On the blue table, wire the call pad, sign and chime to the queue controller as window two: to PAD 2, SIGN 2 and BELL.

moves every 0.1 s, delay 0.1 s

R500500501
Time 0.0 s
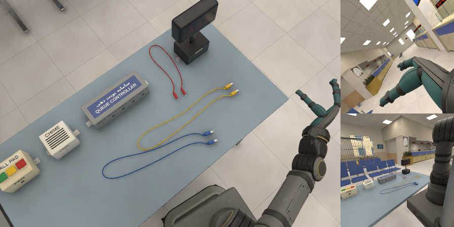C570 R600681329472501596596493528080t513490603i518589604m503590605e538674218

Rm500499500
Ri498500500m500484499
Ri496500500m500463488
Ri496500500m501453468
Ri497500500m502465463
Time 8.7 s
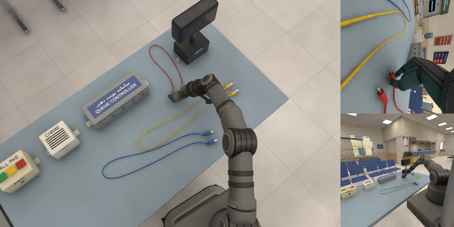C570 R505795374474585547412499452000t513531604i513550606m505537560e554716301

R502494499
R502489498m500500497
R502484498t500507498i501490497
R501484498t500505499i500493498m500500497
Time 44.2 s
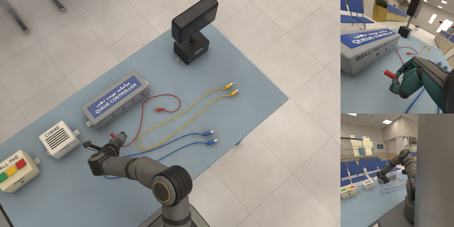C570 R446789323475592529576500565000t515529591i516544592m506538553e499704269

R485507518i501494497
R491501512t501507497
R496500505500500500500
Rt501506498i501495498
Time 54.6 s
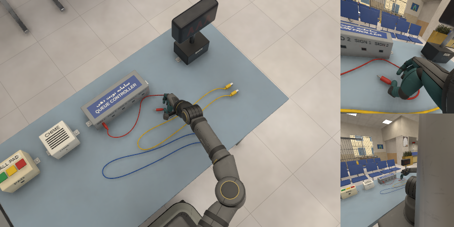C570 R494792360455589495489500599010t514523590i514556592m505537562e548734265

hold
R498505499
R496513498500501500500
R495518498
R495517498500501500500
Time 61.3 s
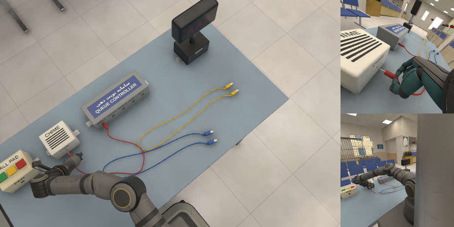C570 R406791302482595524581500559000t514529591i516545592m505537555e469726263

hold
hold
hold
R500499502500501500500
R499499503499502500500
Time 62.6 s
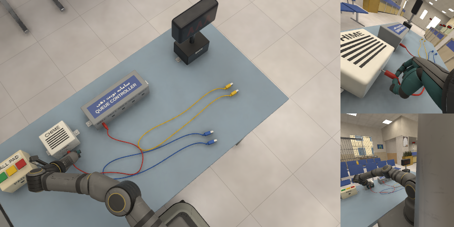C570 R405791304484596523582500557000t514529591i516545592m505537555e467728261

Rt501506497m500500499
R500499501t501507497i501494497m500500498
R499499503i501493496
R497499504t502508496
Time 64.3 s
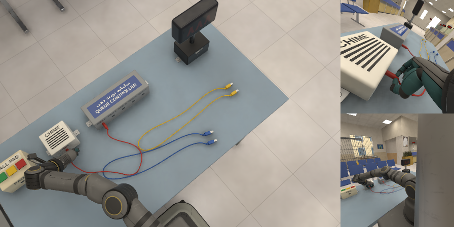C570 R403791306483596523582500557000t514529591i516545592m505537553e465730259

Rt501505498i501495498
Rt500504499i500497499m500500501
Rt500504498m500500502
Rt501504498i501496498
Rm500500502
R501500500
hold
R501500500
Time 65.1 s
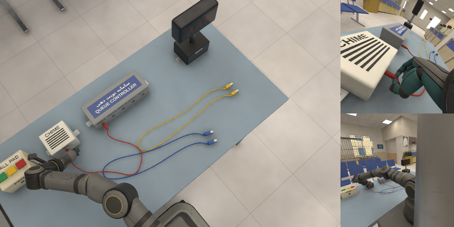C570 R403791306484596523582500557000t514529591i516545592m505537555e465730259

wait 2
Rt500503498i500498498m500500501
Rt500500499i499503499m500499503
Rt500496500i499508500m500498504
Rt500495500i499509500m500499504
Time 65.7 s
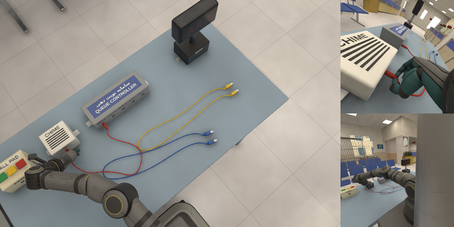C570 R403791306484596523582500557000t514529591i516546592m505537557e465730259

Rt500495500i499507500
Rm500501503
Rt500499500
hold
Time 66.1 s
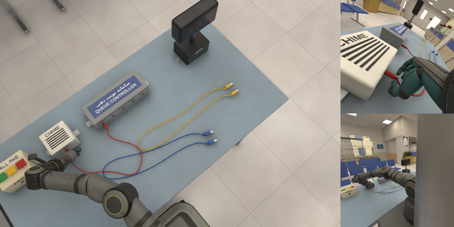C570 R403791306484596523582500557009t514523590i514555592m505536562e465730259

R501497499
R503493498
R504486495
R506479494
R507470492500501500500
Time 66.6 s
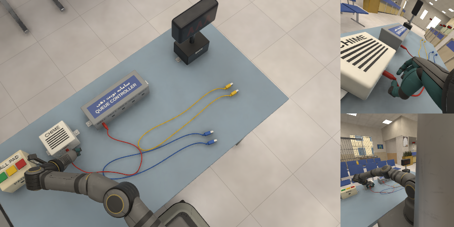C570 R404789305484596523582500557010t514524591i514555592m505537562e466728260

R508462491e511479505
R507466491e511483504
R505479494
R502493498
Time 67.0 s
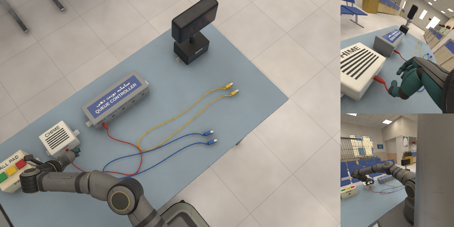C570 R406777302483596524582500557010t514524591i514555592m505537562e470721262

hold
hold
hold
Rt500499501i500501502
Rt501494507i499508508
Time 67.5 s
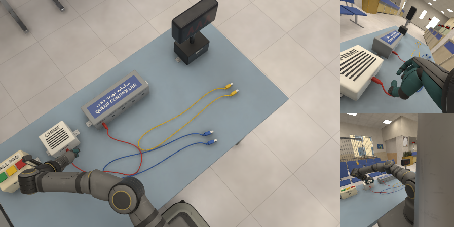C570 R406776301484596523582500557010t514524591i514555592m505537562e471720262

Rt500482513i498520513
Rt500474512i499527510
Rt499475506i500523503
Rt498483500
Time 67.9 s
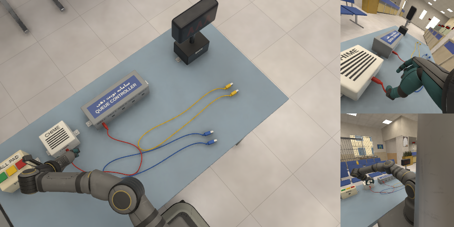C570 R406776301484596523582500557043t514502604i512580605m505537562e471720262

Ri500506499
Rt499496499
Ri500501500
hold
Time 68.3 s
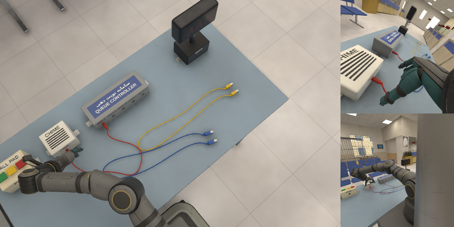C570 R406776301484596523582500557060t513490603i513590604m505537562e471720262

R501497501t500509501i500491502
R501492500t500514501i500488501
R501489500t500515501i500489501
R500491500t500512500i500489500
Rt500512500i500487500
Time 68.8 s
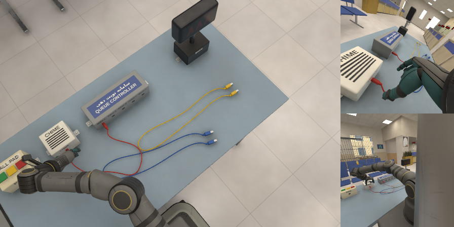C570 R406774301484596523582500557042t513502605i513578605m505537562e471719262

Rt500513500i500488500
Rt500511500i500488500
Rt500509500i500493500
Rt500501500i500495500
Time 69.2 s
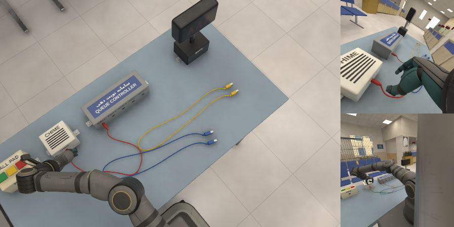C570 R406773301484596523582500557021t513516605i513563605m505537562e471719262

Rt500503500i500496500
Rt500502499i500496499 B500498500
Rt500501500i500499500 B500490500
Rt500501500i500498500 B499476500
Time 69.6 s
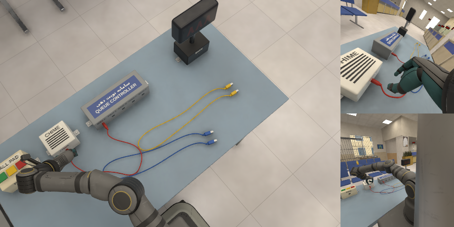C570 R406773302484596523582500557013t513521604i513557605m505537562e472719263

Rt500505499i500495499m500500499 B498462500
Rt500501500i500499500m499500500 B498450499
Ri500501500m499500500 B498442499
Rm500500501 B498436499
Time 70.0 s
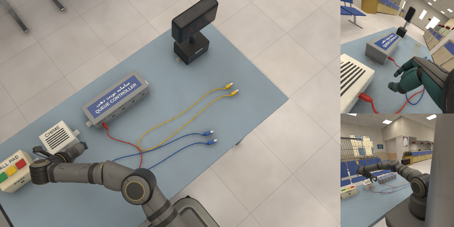C570 R420772312484596524582500557010t513523604i513555605m505537562e487719274

B497435500
R501499500 B497438500
B498445499
B499454499
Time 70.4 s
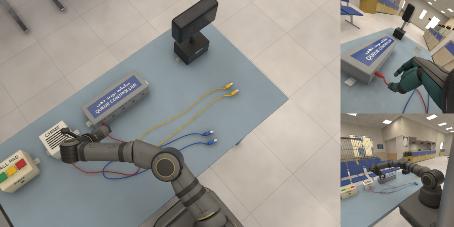C570 R441772328484596523582500557012t513522604i513556605m505537563e507719290

B499467499
B499481500
hold
hold
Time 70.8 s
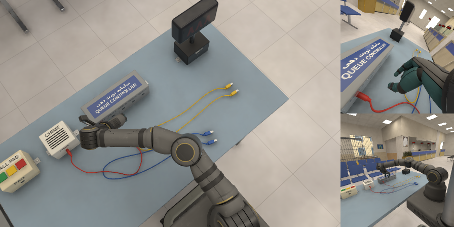C570 R450772335484596523583500556012t513522604i513556605m505537563e514719295

hold
hold
hold
R514501499501509500500
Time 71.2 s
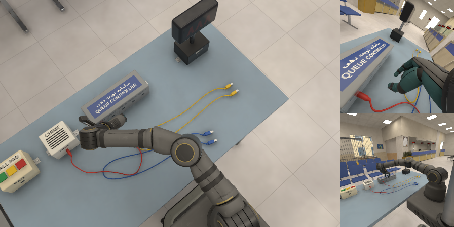C570 R450772335484596523583500556012t513522604i513556605m505537563e514719295

R529503497502519500500e509491503
R544504496503529500500e513484503
R552505496504534500500e513477500
R558506495504538499500e514477499
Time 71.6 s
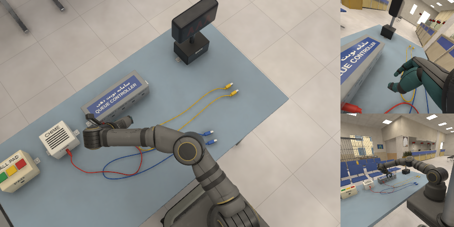C570 R460774334490595529594499535012t513522604i513556605m505537563e518714297

R561507495504541498500e514478498
R563507495503542497500e514480498
R563506496503542497500e517485502
R563506496503542497500
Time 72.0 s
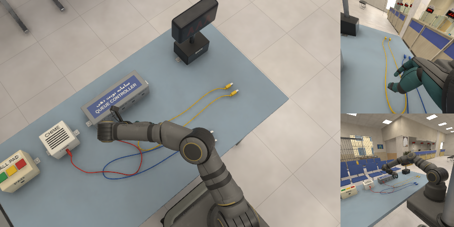C570 R480776333505593535600497493012t513522604i513556605m505537563e522708296

R563506496502543496500
R563507496502543496500
R562507497501542496500
R560508498501540496500
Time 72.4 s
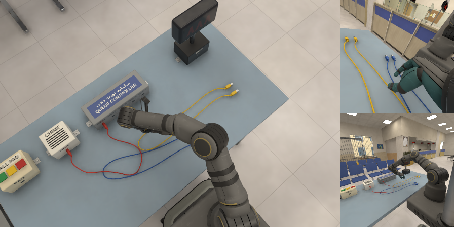C570 R503778331526592530582495444012t513522604i513556605m505537563e531705299

R557509498500538496500
R549512498500533496500
R540515498499527497500
R531519498499516498500
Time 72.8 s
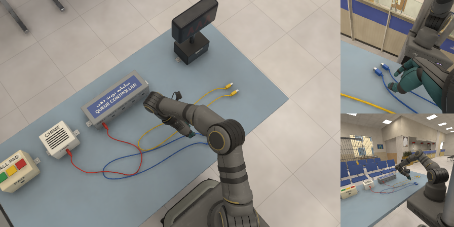C570 R526782330543589513543493410012t513522604i513556605m505537563e544705303

R524519499
R515513499
hold
R501501500500500500500
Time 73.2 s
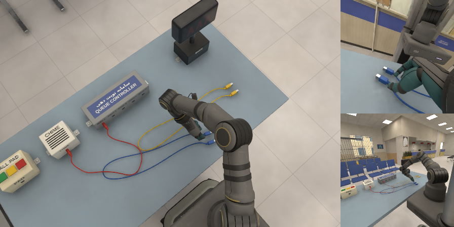C570 R534788330545589508534492406012t513522604i513556605m505537563e547707304

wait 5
R500500501
hold
hold
hold
R507506501
R513512502500499500500
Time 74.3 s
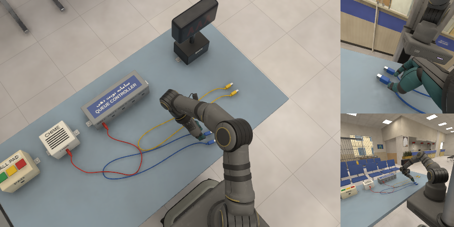C570 R534789330545589508534492406012t513522604i513556605m505537563e547707304

R514517503
R509515502
R505510501
hold
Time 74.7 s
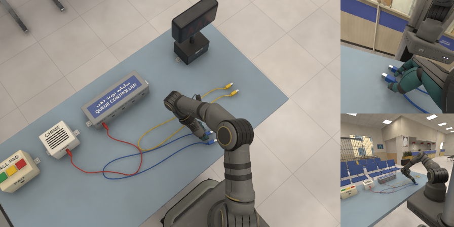C570 R538794331545589508535491407012t513522604i513556605m505537563e549709305

hold
Rt500503500i500498500
Rt500505500i500496500
hold
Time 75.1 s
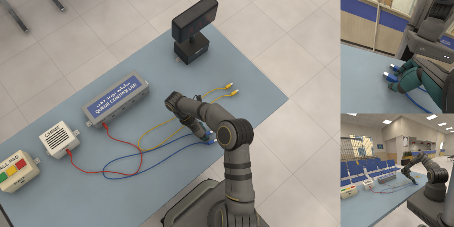C570 R538795331545589509535492407009t513524604i513555605m505537563e549709305

Rt500504500i500496500
Rt499504500i500496500
Rt499504500i500496500
Rt499500500i500499500
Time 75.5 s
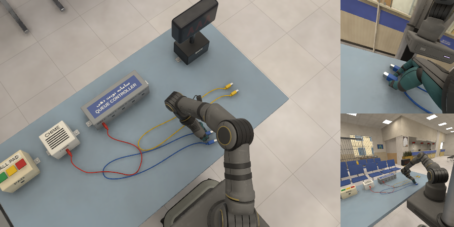C570 R538795331545589509535492407003t513528605i513551606m505537563e549710305

Rt500504498i501496498m500500499
Rt500508497i501492497m500500497
Rt501509497i501492497
Rt501505499i501496499m500500497
R499496500t501503499i501497499m500500497
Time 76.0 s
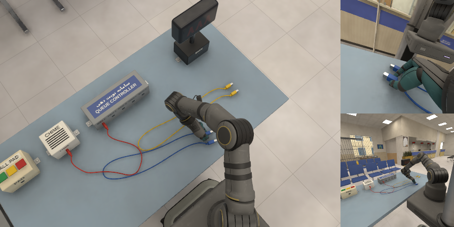C570 R538795331545589509535492407002t513529604i513550605m505537561e549710305

R499491500
R498483500t500504499i500497499m500500497
R498478499
R497474499
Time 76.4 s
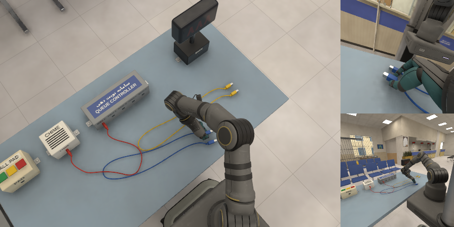C570 R538791331545589509535492407003t513528604i513550605m505537557e549707304

R497474498
R498481499
hold
hold
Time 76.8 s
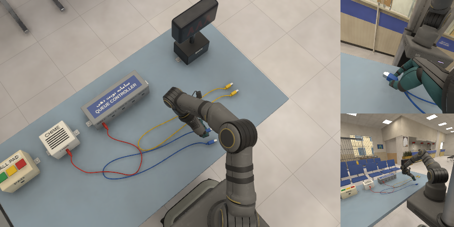C570 R537783330545589509535492407003t513528604i513550605m505537556e550703302

hold
R492500501505493502500e500496498
R483500501510486504500
R474499501515479508500
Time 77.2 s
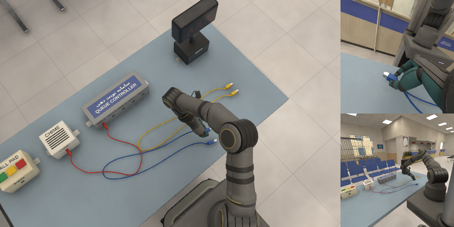C570 R536783330543589513539495408003t513528604i513550605m505537556e550702302

R469499501517476511500t501505499i500496499
R466500502518473514500i501495499
R465500502518471516500t501507498i501494498m500500499
R465500503517470518500t501508498i501492498m500500498
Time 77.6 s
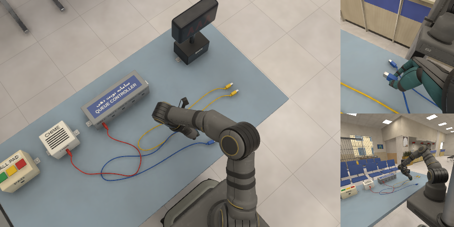C570 R524783332522588542564520426002t513529604i513550605m505537556e548694296

R465500503515470520500t501509497i501492497
R465500504513470522500t501510497i501491497m500501498
R466501505511470523500
R466501506509470524500t501509497
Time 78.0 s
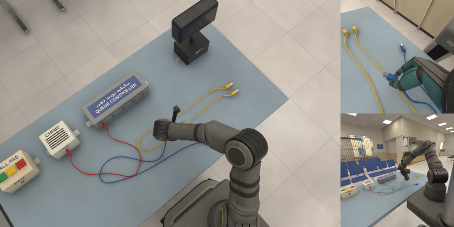C570 R510783333481579559577549459002t513529604i513550605m505538554e550686288

R466501506507470524500m500500499e519494492
R465501507505470525500
R465502508502470525500
R465503509499470526500
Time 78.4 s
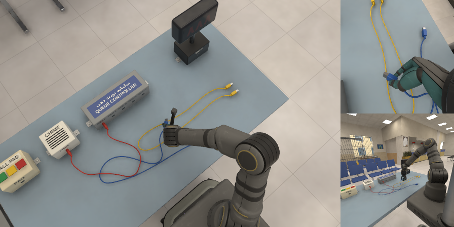C570 R495783335439562549568573492002t513529604i513550605m505538553e556683285

R464502510497470526500
R464502511495470525500
R464502512494470525500
R465503513492471524500
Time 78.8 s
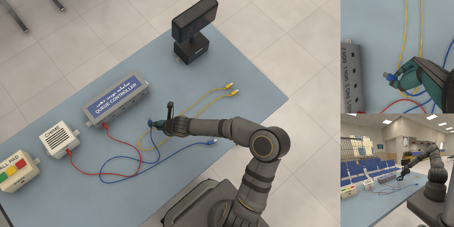C570 R481783337410540517542590509002t513529604i513550605m505538553e569695294

R467504513490473522500
R471506513489476518500
R475509512490480515500
R478514515493487510500
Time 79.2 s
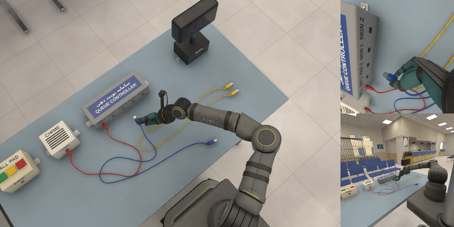C570 R469784340403516483515599507002t513529604i513550605m505538553e578729305

R480517518496493505500
R483513519
R486506517
R491501511
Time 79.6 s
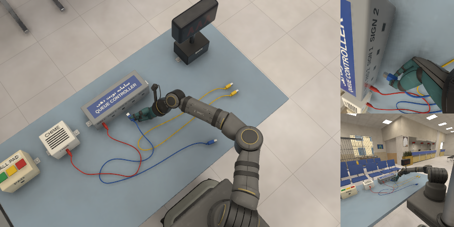C570 R461789347404509473508600503002t513529604i513550605m505538553e566743309

hold
R499500501t500506498i501494498
Rt500503499i500497499m500500501
Rm500500502
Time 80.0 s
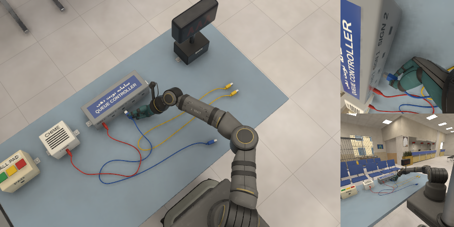C570 R460789348404509473508600503002t513529604i513550605m505538553e564744309

R500500501500501501500
R498500503501502502500m500499502
R497501505502503503500
R496501506503502502500
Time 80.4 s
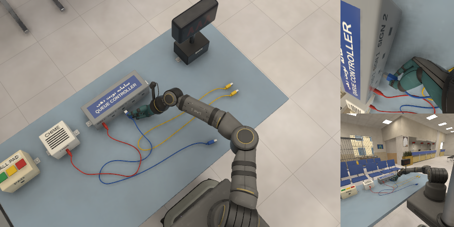C570 R460789348404507475507600504003t513529604i513551605m506537555e564744309

R496501505
R496500505
R496500504
R497499504
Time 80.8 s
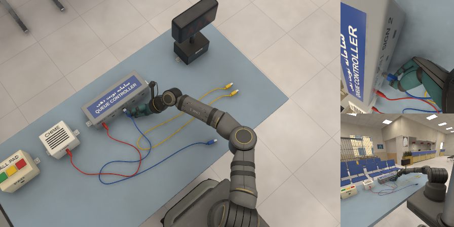C570 R458789350403507476505600506002t513529604i513551605m506537555e563745309

R497499504
hold
R499500502
Ri501495499
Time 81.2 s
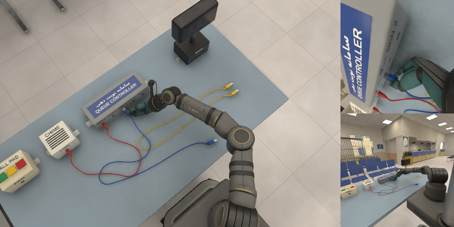C570 R457789351403507476505600506002t512529604i513551605m506537555e561745309

Rt502505499i501494499
Rt502506498i501493498m500501499
Rt502510497i501489496
R498499501t504520492i504480491
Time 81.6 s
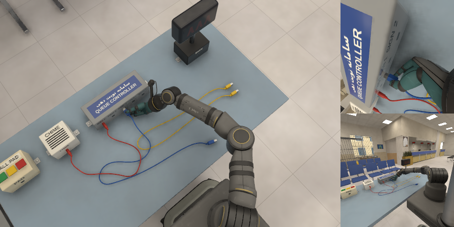C570 R457789351403507476505600506002t512529604i513550605m506537555e561745309

R497498502t505531484i506470483
R496497503t506532482i507469481m500500499
R495497504t505532482i507468481
R494497505m500500499
